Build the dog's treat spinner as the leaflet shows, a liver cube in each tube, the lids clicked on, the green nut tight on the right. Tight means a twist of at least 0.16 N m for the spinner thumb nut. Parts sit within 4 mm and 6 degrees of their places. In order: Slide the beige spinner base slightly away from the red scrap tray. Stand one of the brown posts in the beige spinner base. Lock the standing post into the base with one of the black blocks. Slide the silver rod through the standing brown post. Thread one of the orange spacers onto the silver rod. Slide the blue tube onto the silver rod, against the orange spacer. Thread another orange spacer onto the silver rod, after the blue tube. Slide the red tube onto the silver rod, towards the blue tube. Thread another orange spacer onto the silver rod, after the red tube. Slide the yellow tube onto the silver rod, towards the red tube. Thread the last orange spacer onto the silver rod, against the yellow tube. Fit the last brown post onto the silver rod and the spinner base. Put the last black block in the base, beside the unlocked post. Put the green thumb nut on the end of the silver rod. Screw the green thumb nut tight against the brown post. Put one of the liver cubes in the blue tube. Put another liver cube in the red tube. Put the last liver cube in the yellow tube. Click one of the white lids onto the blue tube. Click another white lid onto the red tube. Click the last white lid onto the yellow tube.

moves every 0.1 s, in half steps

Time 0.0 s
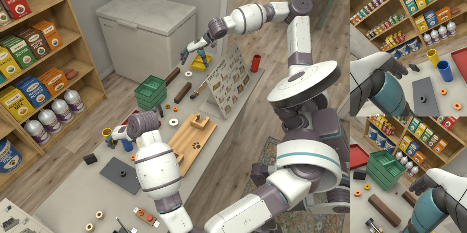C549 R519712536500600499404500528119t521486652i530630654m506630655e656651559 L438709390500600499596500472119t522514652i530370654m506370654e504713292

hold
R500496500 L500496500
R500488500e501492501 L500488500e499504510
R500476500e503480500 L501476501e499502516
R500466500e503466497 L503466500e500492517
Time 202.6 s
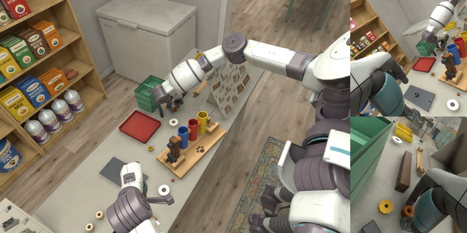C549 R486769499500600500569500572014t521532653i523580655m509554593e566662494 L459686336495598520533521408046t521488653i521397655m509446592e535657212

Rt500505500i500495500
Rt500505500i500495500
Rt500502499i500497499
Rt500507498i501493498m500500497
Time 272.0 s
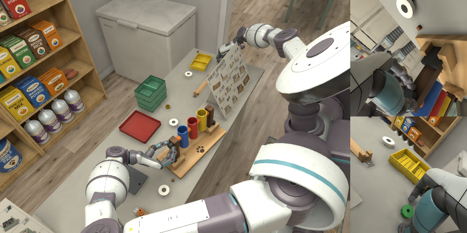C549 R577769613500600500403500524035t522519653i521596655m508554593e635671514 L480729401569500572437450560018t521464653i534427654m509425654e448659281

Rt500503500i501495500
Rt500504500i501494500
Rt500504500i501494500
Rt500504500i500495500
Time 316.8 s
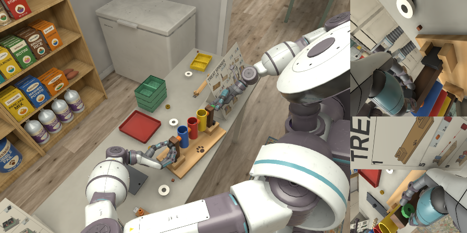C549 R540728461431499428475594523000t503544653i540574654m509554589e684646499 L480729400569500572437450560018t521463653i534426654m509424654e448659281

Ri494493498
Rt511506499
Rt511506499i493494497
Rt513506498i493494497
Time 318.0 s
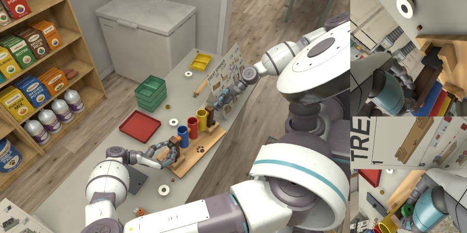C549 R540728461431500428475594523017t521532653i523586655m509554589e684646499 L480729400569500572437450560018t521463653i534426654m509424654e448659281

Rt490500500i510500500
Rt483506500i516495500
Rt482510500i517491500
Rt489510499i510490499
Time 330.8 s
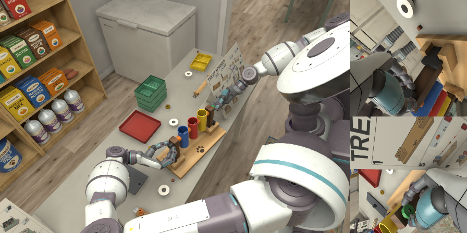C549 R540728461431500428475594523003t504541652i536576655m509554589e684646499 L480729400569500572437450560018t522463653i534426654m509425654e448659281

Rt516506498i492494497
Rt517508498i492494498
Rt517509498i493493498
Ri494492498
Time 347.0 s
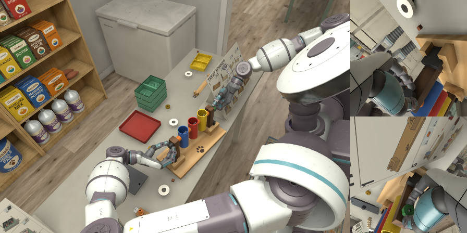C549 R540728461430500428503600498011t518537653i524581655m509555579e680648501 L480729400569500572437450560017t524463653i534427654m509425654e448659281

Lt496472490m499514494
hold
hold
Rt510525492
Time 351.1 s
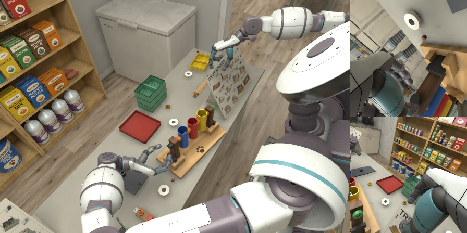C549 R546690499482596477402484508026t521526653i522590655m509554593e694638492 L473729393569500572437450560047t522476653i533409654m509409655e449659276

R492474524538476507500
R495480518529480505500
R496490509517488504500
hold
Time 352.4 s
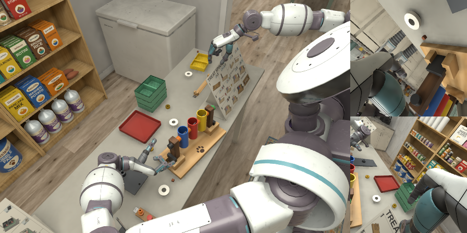C549 R545685503480598496403479490026t521526653i522590655m509554593e693639493 L473729393569500572437450560081t521511653i522373654m508446596e449659276

Lm500500496
hold
hold
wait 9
L502508496485500502500t500493501i500510502e496482509
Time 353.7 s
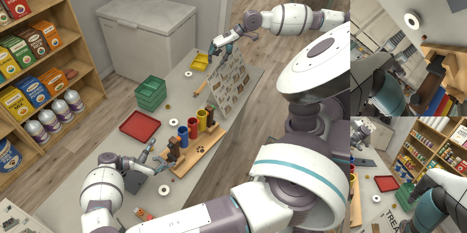C549 R545685503480598496403479490026t521526653i522590655m509554593e693639493 L473729393569500572437450560085t521513652i522370653m508446593e449659276

L507518493468500506500t500489501i500513502
L511524491456498509500t500487501i500514501
L512530490450496511500t500488500i500511500
L511530488446496513500t500489500i500510500e490458533
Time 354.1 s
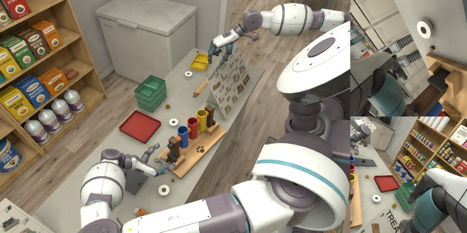C549 R545686503480598496403479490026t521526653i522590655m509554593e693639493 L475735391567523571438465570063t522500653i522387655m508446593e448653280

L510528486445494514500t500489500i500511498e490454540
L510528486446492515500t500490497i500511492e491456541
L510528486447490517500t501489491i501511487e493472533
L511528488448488519500t502489484i502509483e495486529
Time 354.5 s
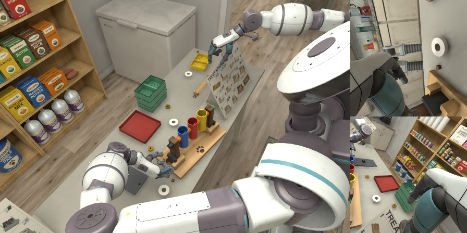C549 R545686503480598496403479490026t521526653i522590655m509554593e693639493 L476742388559555560436487576041t522486650i522402647m508446593e446645287

L511526488450486518500t502491483i502509488e496496527
L510522489451486519500t501493489i502509494e497494528
L512528490452484521500t500492495i501510499e495490537
L512524492453480523500t500491499i501505500e496494531
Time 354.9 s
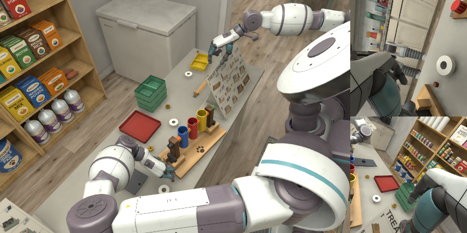C549 R545685503480598496403479490026t521526653i522590655m509554593e693639493 L478749385544579542428504570024t524475634i525414635m508446593e445644292

L513526494454478525500t500491499i500504500e496494535
L515528493455476526500i500502500e496494538
L513528494458474527500t500504499i500504499e497500540
R500502500 L517538494459474526500t501500498i502508497m500500497e498514537
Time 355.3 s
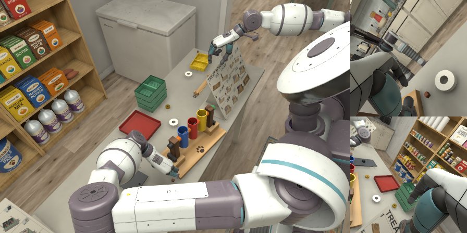C549 R545686503480598496403479490026t521526653i522590655m509554593e693639493 L480755382523595519416510554014t524467633i526418635m508446593e444643300

L515544498462474526500t500501500i500501500m500500499e499526539
L515548498469476522500t500497501i500498501e499524539
L512542500479482516500t500499500i499499500
L506524501489490509500t500498500i500498500m500500501
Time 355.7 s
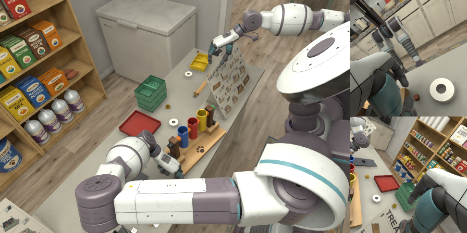C549 R545686503480598496403479490026t521526653i522590655m509554593e693639493 L482764381507600500407507537014t524467633i526419635m508446592e444648308

Li500499500
hold
hold
L499518498500502500500
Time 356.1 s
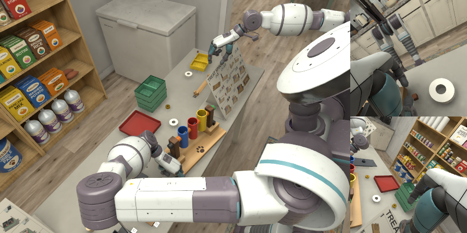C549 R545686503480598496403479490026t521526653i522590655m509554593e693639493 L482766381505600498407506536013t524465633i526419635m508446593e444648309

L499534498500506500500
L502542499
L501534502e501532502
L500520500e501524494
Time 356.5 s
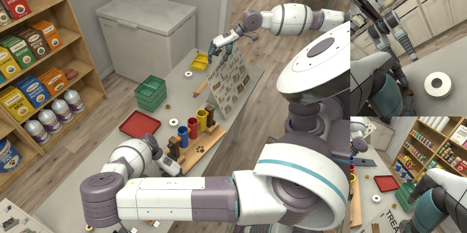C549 R545686503480598496403479490026t521526653i522590655m509554593e693639493 L482773381505600498408506538013t524465633i526419635m508446593e444653311

hold
hold
hold
hold
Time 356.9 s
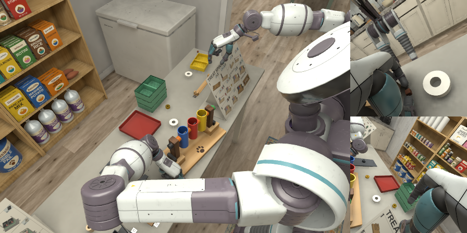C549 R545686503480598496403479490026t521526653i522590655m509554593e693639493 L482774381505600498408506538013t524465633i526419635m508446593e444654310

L500504500
L500508500
L502510499
L501508502
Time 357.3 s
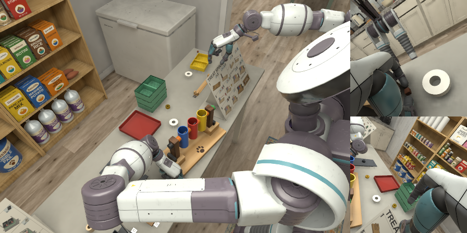C549 R545686503480598496403479490026t521526653i522590655m509554593e693639493 L482775381505600498408506538013t524465633i526419635m508446592e444655311

L500500500
hold
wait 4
Lt500499500i500501500
Lt500496500i500504500
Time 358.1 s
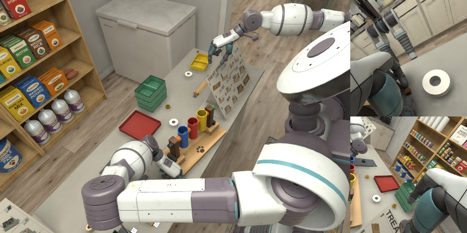C549 R545686503480598496403479490026t521526653i522590655m509554593e693639493 L482775381505600498408506538013t524465633i526419635m508446593e444655311

Li500505500
Lt500496500
L500500500i501505500
Li501505500
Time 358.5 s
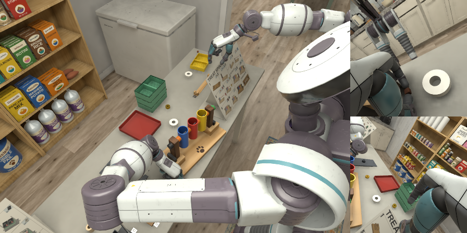C549 R545686503480598496403479490026t521526653i522590655m509554593e693639493 L482775381505600498408506538006t524461633i526424635m508446593e444655311

Lt500498500
Lt500497500i500505500
Lt500496500i500505500
Lt500501500i499500500
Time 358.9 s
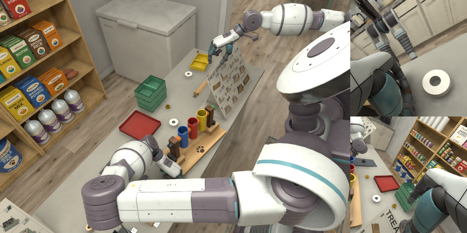C549 R545686503480598496403479490026t521526653i522590655m509554593e693639493 L482774381505600498408506538001t524459633i527429636m508446593e444655310

Lt500499499i500501499m500500499
Lt501496497i501503497m500500496
Lt501494497i501505497
Lm500500496
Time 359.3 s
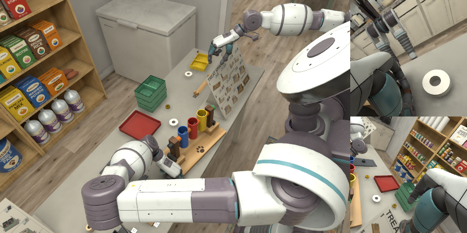C549 R545686503480598496403479490026t521526653i522590655m509554593e693639493 L482774381505600498408506538000t524458632i527429634m508446590e444655310

Lt501494498i501505498m500500496
Lt500495499m500500496
Lm500500496
Li501506498m500500496
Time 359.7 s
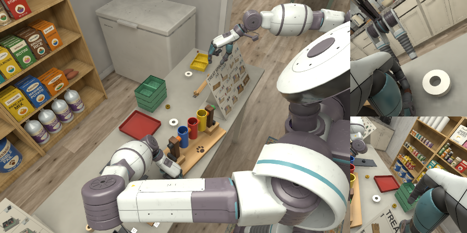C549 R545686503480598496403479490026t521526653i522590655m509554593e693639493 L482774381505600498408506538000t524458632i528429635m508446585e444655310

hold
L500498500t501494498m500500496
L500480500
L503456501
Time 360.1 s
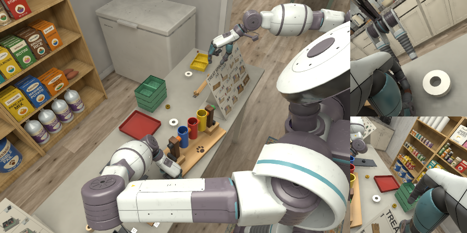C549 R545686503480598496403479490026t521526653i522590655m509554593e693639493 L482773381505600498408506538000t524458633i528430635m508445581e444654310

L506430501498490501500m500499498
L510414501499480503500
L517402504498468504500e500440452
L524396508496460505500e503436453
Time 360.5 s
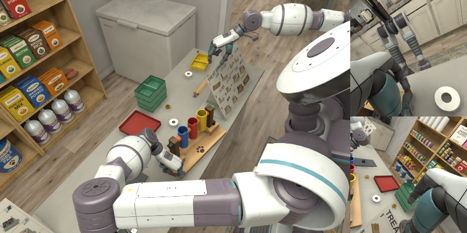C549 R545686503480598495403479490026t521526653i522590655m509554593e693639493 L485757381503600498404504526000t524458633i528430635m508444579e444644302

L527396521495454503500e505438456
L528398529495452503500e508440464
L526400541495448503500e509442473
L524404549497448502500e510440482
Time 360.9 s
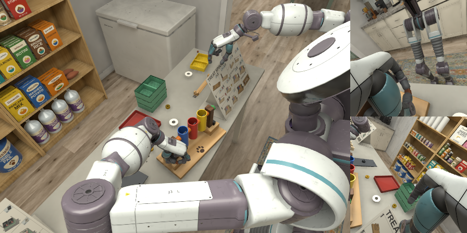C549 R545685503479598496403479490026t521526653i522590655m509554593e693639493 L490735387501600495400500492000t524458633i528430635m508444579e446631295

L520412561500446500500
L517418572502446499500
L512428582504446500500
L507436590506448498500
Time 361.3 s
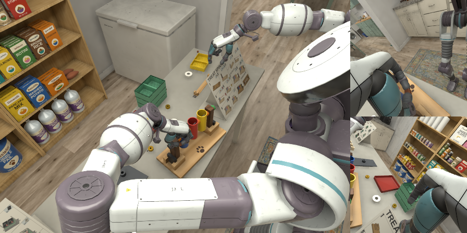C549 R545686503480598496403479490026t521526653i522590655m509554593e693639493 L494720398502600495408500460000t524458633i528430635m508444579e448620296

L502448596511450498500
L500464597512454497500
L499496574511466498500
L499526543508480497500
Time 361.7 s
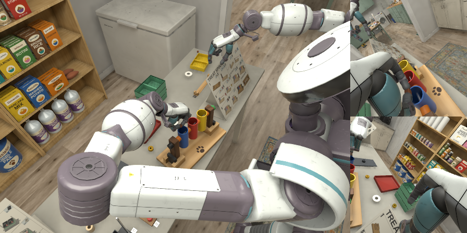C549 R545686503480598496403479490026t521526653i522590655m509554593e693639493 L494711419504600502428504431000t524458633i528430635m508444579e449612303

L499530517
hold
hold
L500500500
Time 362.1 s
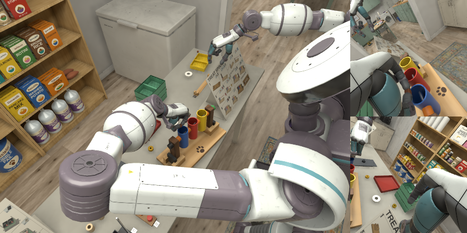C549 R545685503480598496403479490026t521526653i522590655m509554593e693639493 L494714421505600504431506428000t524458633i528430635m508444579e448614304

L501500502501500502500
hold
L498504501
L499512503498498501500
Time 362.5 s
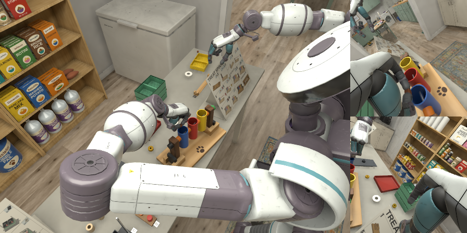C549 R545686503480598496403479490026t521526653i522590655m509554593e693639493 L494714421504600505431506428000t524458633i528430635m508444579e448614304

L499516503497496499500
L500516504
L499514503498498501500
hold
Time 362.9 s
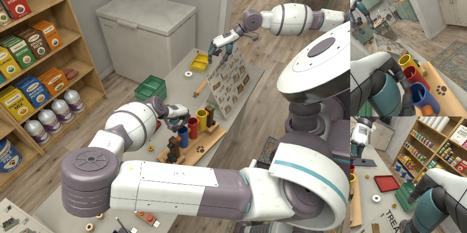C549 R545686503480598496403479490026t521526653i522590655m509554593e693639493 L494718422504600503432505427000t524458633i528430635m508444579e448614307

L500500500
hold
hold
L500498500t501497499i500503498
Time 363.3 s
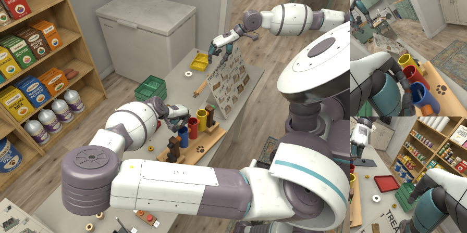C549 R545686503480598496403479490026t521526653i522590655m509554593e693639493 L494718422503600503432504427000t524458633i528430635m508444579e448614307

Lt500499500i500501500
Lt500501500i500499500
hold
Lt500501500i500499500
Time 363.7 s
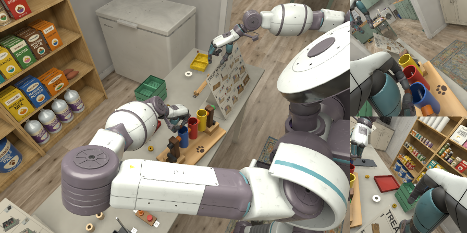C549 R545686503480598496403479490026t521526653i522590655m509554593e693639493 L494717422503600503432504427002t524459633i527428636m508444579e448613307

L500498500t500501500i500499500
L500484500t500505500i499495500
L500470500t501510501i499489499m500501506
L500464500t500508500m500500507
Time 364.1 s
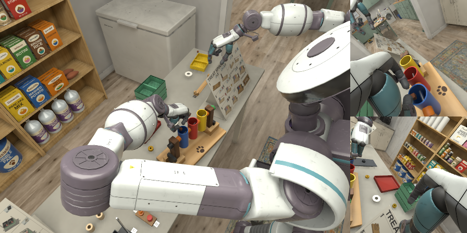C549 R545686503480598496403479490026t521526653i522590655m509554593e693639493 L494714422503600503432504427009t524464633i527423635m508445580e449612306

L500468500t500504500i499494500m500499509
L500480500t500499499m500500507
Lt500498500m500501506
Lm500501504
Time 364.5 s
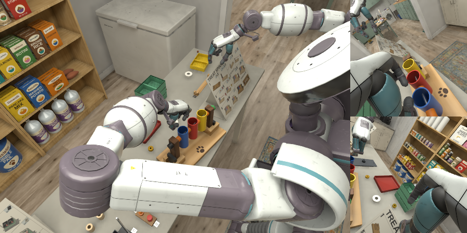C549 R545686503480598496403479490026t521526653i522590655m509554593e693639493 L494710422503600503432504427015t524467633i526417635m508445590e450610305

Lm500500503
hold
Lm500500501
B501497500
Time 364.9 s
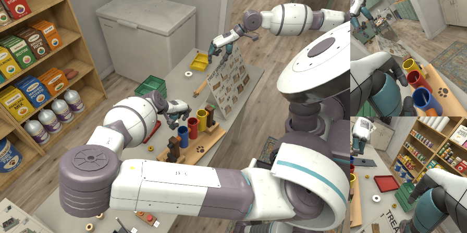C549 R545686503480598496403479490026t521526653i522590655m509554593e693639493 L494710422503600503432504427014t524466633i526417635m508445593e450610305

B502493500
B504487500
B505482500
B507477500
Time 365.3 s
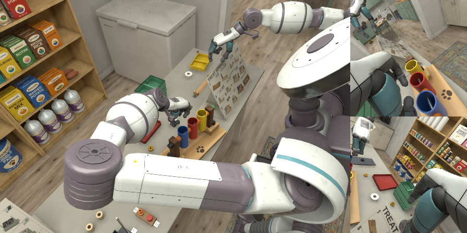C549 R546685509480598496403479490026t521526653i522590655m509554593e694639497 L496710427503600503432505427014t524466633i526417635m508445593e451610309

B508472500
B510468500
B510466500
B511464500
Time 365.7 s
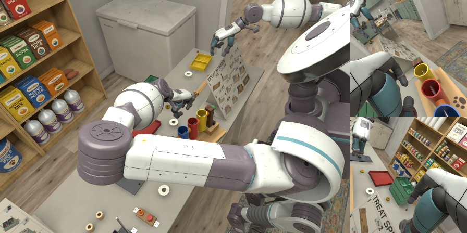C549 R550686522480598496403479490026t521526653i522590655m509554593e698639510 L499710441503600503432504427014t524466633i526417635m508445593e454610322

B511462500
B512461501
B512461501
B511462500
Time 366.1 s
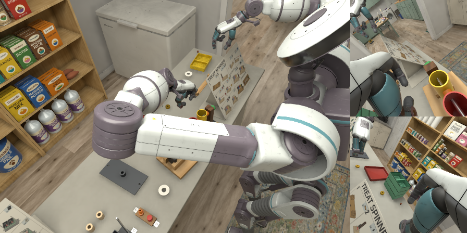C549 R554686538480598496403479490026t521526653i522590655m509554593e702639526 L504710457503600503432504427014t524466633i526417635m508445593e459610338

B511464500
B510466500
B509469500
B508473500
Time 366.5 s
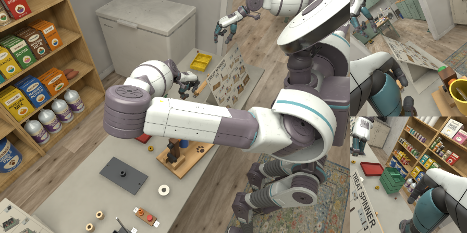C549 R558686552480598495403479490026t521526653i522590655m509554593e706639540 L508710471503600503432504427014t524466633i526417635m508445593e463610352

B507478500
B505483500
B504488500
B502493500
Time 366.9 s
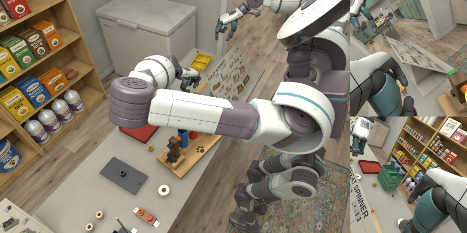C549 R560686559480598495403479490026t521526653i522590655m509554593e708639548 L510710478503600503432504427014t524466633i526417635m508445593e465610360

hold
hold
hold
hold
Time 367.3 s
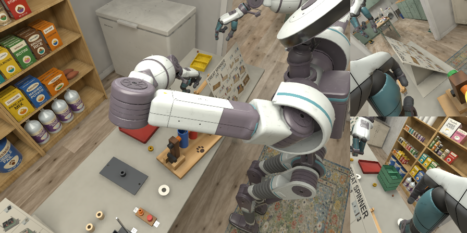C549 R560685558480598496403479490026t521526653i522590655m509554593e708639548 L510710477503600503432504427014t524466633i526417635m508445593e465610360

hold
hold
L494508525511494491500i500501500
L491518549524486482500t500497499i500503499m500500498
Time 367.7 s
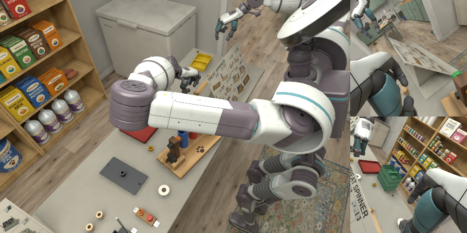C549 R560685559480598496403479490026t521526653i522590655m509554593e708639548 L510710479505600505433507426014t524466633i526417635m508445593e465612360

L483530570536480475500t500499500i500501500m500501500
L477532583541474472500m500500501e478636481
L474536590541468472500m500500501e485638488
L472536591539464475500t500501500e494638494
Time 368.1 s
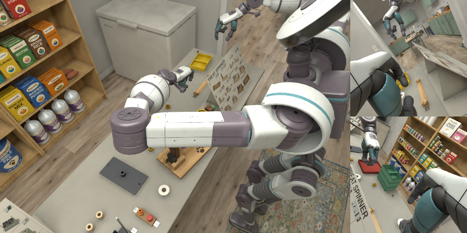C549 R560685559480598496403479490026t521526653i522590655m509554593e708639548 L505717499521591535454541421012t524465633i526418635m508446593e460637357

L471538592535460478500e501648497
L466540592533454477500e509656504
L460544589527448478500
L455546590520444480500
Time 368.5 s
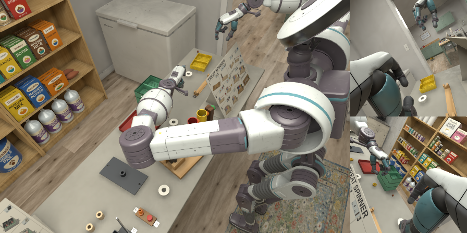C549 R560685559480598496403479490026t521526653i522590655m509554593e708639548 L498725518519580558487560421013t524465633i526418635m508446593e461664360

L456546587514444481500
L456550584505442482500e518572562
L456548580498442485500e513532580
L457552574491442486500e511506595
